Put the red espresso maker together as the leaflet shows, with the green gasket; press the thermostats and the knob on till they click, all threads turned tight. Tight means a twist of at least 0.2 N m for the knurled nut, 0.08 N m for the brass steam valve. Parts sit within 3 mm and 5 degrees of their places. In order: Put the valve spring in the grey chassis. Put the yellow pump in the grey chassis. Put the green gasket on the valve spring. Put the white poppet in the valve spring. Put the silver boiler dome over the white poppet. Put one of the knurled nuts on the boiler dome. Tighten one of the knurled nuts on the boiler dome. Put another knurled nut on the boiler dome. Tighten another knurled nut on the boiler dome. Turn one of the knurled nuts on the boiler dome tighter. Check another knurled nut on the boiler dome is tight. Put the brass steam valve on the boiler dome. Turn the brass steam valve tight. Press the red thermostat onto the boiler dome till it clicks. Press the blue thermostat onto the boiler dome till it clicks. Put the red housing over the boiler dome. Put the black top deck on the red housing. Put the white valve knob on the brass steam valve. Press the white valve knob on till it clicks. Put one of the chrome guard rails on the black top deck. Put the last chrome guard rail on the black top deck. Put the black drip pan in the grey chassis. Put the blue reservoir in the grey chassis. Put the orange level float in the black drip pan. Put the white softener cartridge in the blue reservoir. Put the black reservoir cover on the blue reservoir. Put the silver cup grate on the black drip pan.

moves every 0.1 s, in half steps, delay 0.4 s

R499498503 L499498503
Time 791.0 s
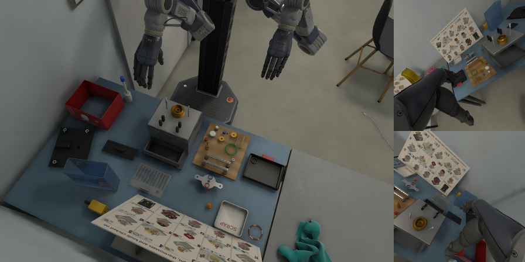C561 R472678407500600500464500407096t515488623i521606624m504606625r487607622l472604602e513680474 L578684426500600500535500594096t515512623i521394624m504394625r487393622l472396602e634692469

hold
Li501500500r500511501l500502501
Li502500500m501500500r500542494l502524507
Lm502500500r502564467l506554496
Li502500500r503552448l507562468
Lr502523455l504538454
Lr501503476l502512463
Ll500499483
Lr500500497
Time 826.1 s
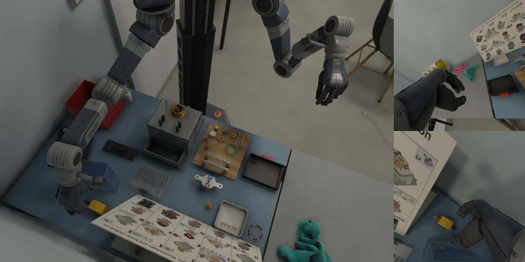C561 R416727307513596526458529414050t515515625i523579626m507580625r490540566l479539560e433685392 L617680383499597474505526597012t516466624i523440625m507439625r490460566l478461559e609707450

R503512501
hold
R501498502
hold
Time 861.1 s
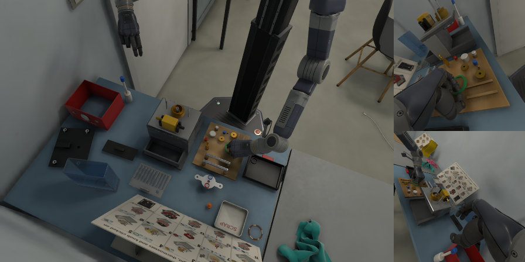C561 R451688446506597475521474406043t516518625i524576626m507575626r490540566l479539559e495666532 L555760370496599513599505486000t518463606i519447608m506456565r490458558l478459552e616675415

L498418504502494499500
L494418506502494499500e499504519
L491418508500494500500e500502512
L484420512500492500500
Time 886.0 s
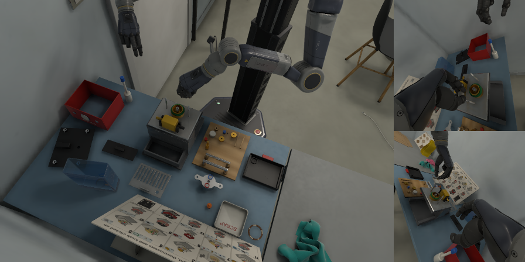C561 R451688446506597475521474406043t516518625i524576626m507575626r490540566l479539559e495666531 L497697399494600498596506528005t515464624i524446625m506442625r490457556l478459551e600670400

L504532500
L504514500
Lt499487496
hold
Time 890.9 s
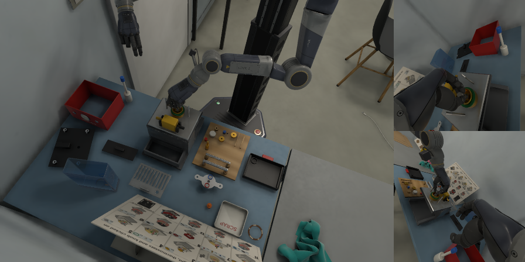C561 R451688447506597475521474406043t516518625i524576626m507575626r490540566l479539559e495666532 L491715400495600495592507537006t513465624i523448624m507441625r490457556l478459551e596672405

L503506501
L503506501
hold
hold
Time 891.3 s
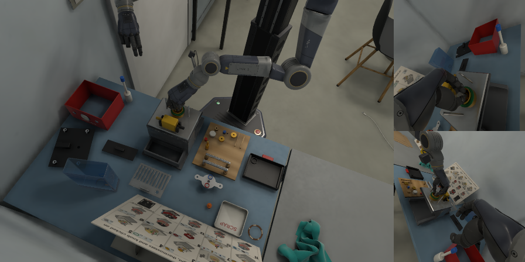C561 R451688447506597475521474406043t516518625i524576626m507575626r490540566l479539559e495666532 L491718400496600496593505538006t514465624i523447624m507441625r490457556l478459551e596672405

hold
hold
hold
Lt499491497i500501500m500509496
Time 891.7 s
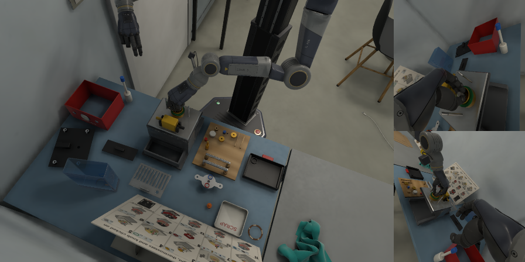C561 R451688447506597475521474406043t516518625i524576626m507575626r490540566l479539559e495666532 L491718400496600496593506538005t514464624i523447624m506441625r490457556l478459551e596672405

Lt500497499i500501500m500503499
Lt500501500i500499500m500499500
Lt500502500i500497500m500498500
Lt499503500i500495500m500497500
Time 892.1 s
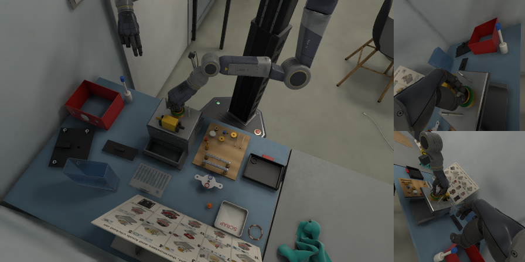C561 R451688447506597475521474406043t516518625i524576626m507575626r490540566l479539559e495666532 L491718400496600496593506538006t514464624i523447624m506441625r490457556l478459551e596672405

Lt500504500i500495500m500496500
hold
Lt500504500m500499500
L503496501
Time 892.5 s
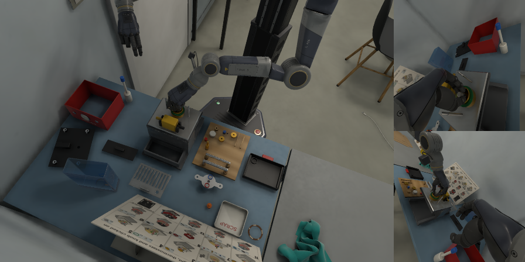C561 R451688447506597475521474406043t516518625i524576626m507575626r490540566l479539559e495666532 L491718400496600496593505538010t514467624i523445624m506438625r490457556l478459551e596672405

L504488502t500504500
L503480501t500501500i500497500r500501502l500501501
L503474498i500496501r500501504l500501503
L503470501t501499501r500503504l501502506
L503476501i500498501r500501506
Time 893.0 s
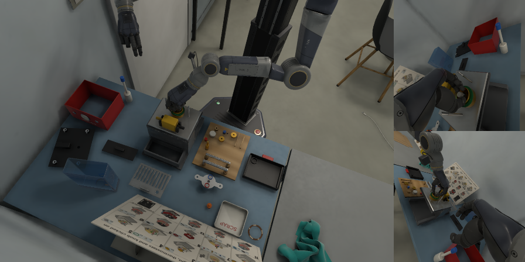C561 R451688447506597475521474406043t516518625i524576626m507575626r490540566l479539559e495666532 L491717400496600496593506537017t514471624i523441624m506436625r490457556l478459551e596672405

L503482501r500501503
Li500499500r500500502l500500502
Lr500500502l500500502
hold
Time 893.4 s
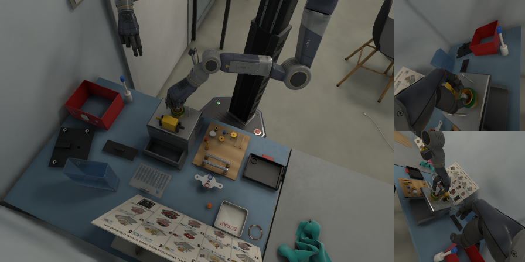C561 R451688447506597475521474406043t516518625i524576626m507575626r490540566l479539559e495666532 L491712400496600496593506538019t514470625i523437625m506436625r490460561l479461556e596671404

Lr500500502l500500502
L502492499t500504500i500496500m500496500r500500502
L504466495t500513500i500487500m500487500r500500502l501500501
L511446487501496502500t500520500i500480500m500480500
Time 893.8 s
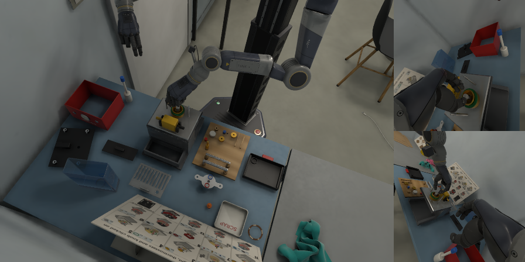C561 R451688447506597475521474406043t516518625i524576626m507575626r490540566l479539559e495666532 L491711400496600496593506538019t515470625i523436625m506436625r490460564l478461558e595671404

L523452459500486500500t500521500i500479500m500479500e507492484
L535470432502478499500e514496488
L541502419502474499500e523504501
L542530416502472499500
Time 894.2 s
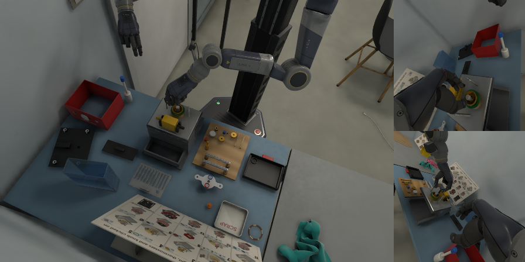C561 R451688447506597475521474406043t516518625i524576626m507575626r490540566l479539559e495666532 L492703398495600496591506540049t515485625i523421626m506421626r490460566l479461560e595671403

L541544419502472499500
L541546419502474499500
L541546419502474499500
L541548419502472499500
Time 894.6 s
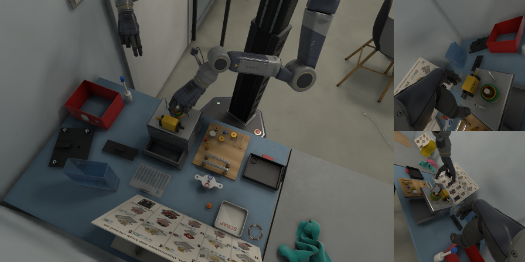C561 R451688447506597475521474406043t516518625i524576626m507575626r490540566l479539559e495666532 L499704382497600496583505556069t515495625i523411625m506411626r490460566l479461560e600671403

L541548419502472499500e505496493
L541546419500474500500e503494485
L540548420500474500500
L539550423502472499500
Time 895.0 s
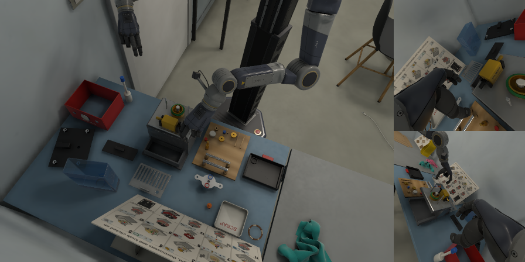C561 R451688447506597475521474406043t516518625i524576626m507575626r490540566l479539559e495666532 L509716362499600498568502574069t515495625i523411625m506411626r490460566l479461560e603673405

L536556426500474500500
L534564435500474500500
L525568451500478500500
L515566471500484500500
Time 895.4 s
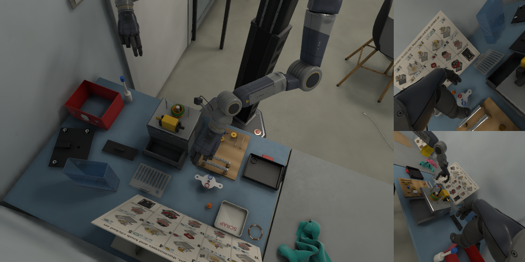C561 R451688447506597475521474406043t516518625i524576626m507575626r490540566l479539559e495666532 L517726346500600499553501585069t515495625i523411625m506411626r490460566l479461560e603671402

L507548489
L503526498
L503510501
hold
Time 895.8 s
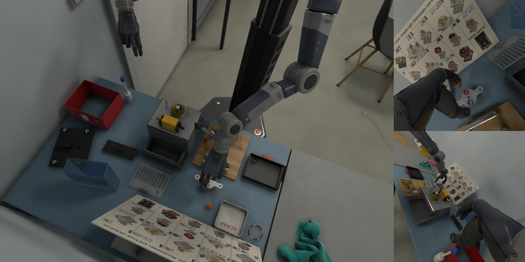C561 R451688447506597475521474406043t516518625i524576626m507575626r490540566l479539559e495666532 L522743334500600500538500593069t515495625i523411625m506411626r490460566l479461560e598669398

hold
hold
hold
hold
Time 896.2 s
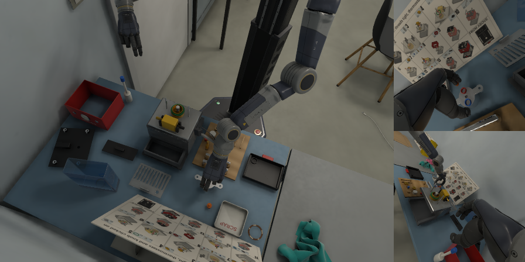C561 R451688447506597475521474406043t516518625i524576626m507575626r490540566l479539559e495666532 L522745334500600500538500593069t515495625i523411625m506411626r490460566l479461560e597669398

L503500501
L503510498501498502500
L504524495
L504536495500498500500
L502542499
L501534502
L503524501
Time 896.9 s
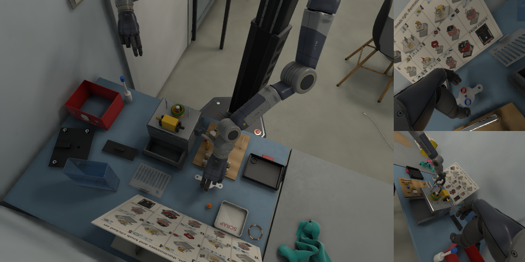C561 R451688447506597475521474406043t516518625i524576626m507575626r490540566l479539559e495666532 L523748333499600500537500593069t515495625i523411625m506411626r490460566l479461560e595668397

L503512501
hold
hold
hold
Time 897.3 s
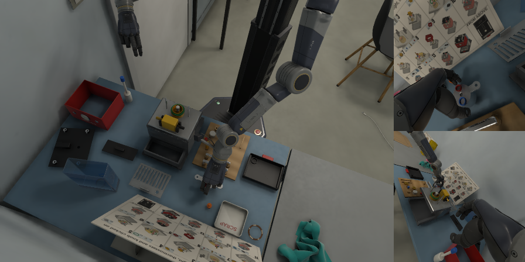C561 R451688447506597475521474406043t516518625i524576626m507575626r490540566l479539559e495666532 L523756333500600500537500593069t515495625i523411625m506411626r490460566l479461560e590666396

hold
Lt500497500i500505500m500505500
hold
Li500505500m500505500
Lt500498500i500505500m500505500
Lt500498500i500505500m500505500
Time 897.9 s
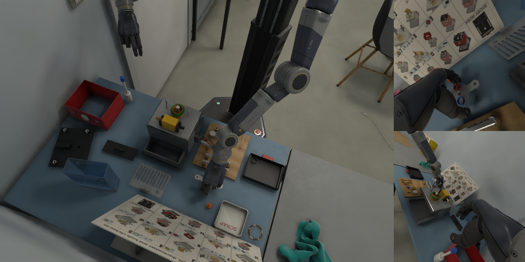C561 R451688447506597475521474406043t516518625i524576626m507575626r490540566l479539559e495666532 L523756333500600500536500593066t515494625i523414625m506413626r490460566l479461560e590666396

Lt500498500i500505500m500505500
Lt500497500i500505500m500502500
Li500505500m500499500
Lt500497500i501500500
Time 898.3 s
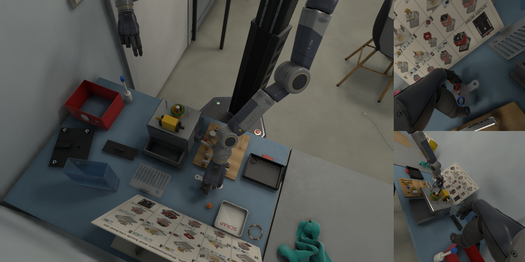C561 R451688447506597475521474406043t516518625i524576626m507575626r490540566l479539559e495666532 L523756333500600500536500593057t515492625i523419625m506419626r490460566l479461560e590666396

Lt501495500i500503500m500504499
Lt501482498i499509499m500511498r500500497l500500498
Lt502471495i498515497m500516496l500500497
Lt502469494i498516497m500515496r500500497
Lt502467492i499518496m500517495r500500497l501500497
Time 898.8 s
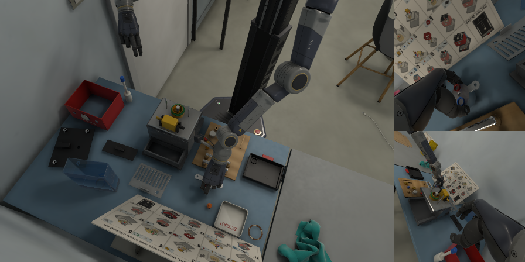C561 R451688447506597475521474406043t516518625i524576626m507575626r490540566l479539559e495666532 L523756333500600500536500593054t515490625i524422626m506420625r490460566l479461560e590666396

Lr500500497
Ll501499498
Lt502468493r500500497l500500498
hold
Lr500499497l500500498
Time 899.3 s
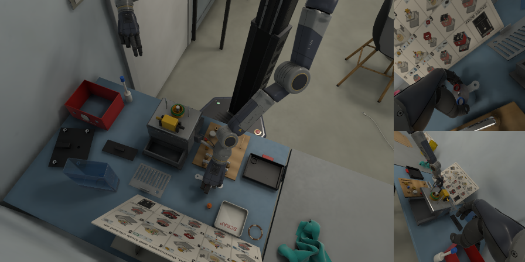C561 R451688447506597475521474406043t516518625i524576626m507575626r490540566l479539559e495666532 L523756333500600500536500593050t515488625i524424625m506422625r490460562l479461556e590666396

L501496502
hold
L501498502t503467493r499499499l500499499
hold
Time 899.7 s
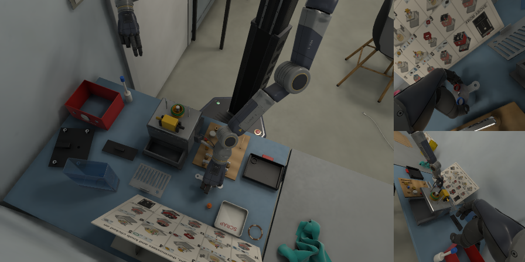C561 R451688447506597475521474406043t516518625i524576626m507575626r490540566l479539559e495666532 L523756333500600500536500593050t515488624i525424625m506423625r490460558l479460553e590666396

hold
L502472503r500499499l500499499e517500497
L502444503e535506501
L499422507
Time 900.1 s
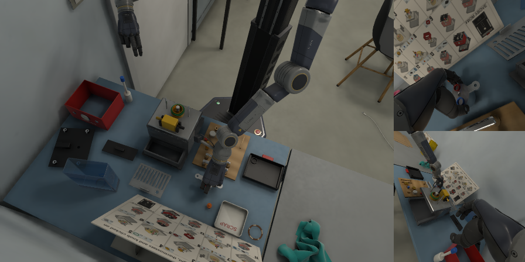C561 R451688447506597475521474406043t516518625i524576626m507575626r490540566l479539559e495666532 L523756333500600500536500593050t515488624i525424625m506423625r490459557l478459552e590666396

L497408515
L492402526
L485406534
L480414546
